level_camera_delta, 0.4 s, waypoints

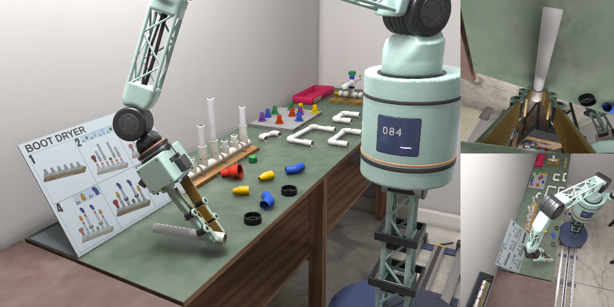R -80 591 1044, 52 83 -19, 32 1 95, 30. Base. Camera 650, -2 34 94, 100 6 0

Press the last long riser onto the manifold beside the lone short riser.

R543468653520544528470
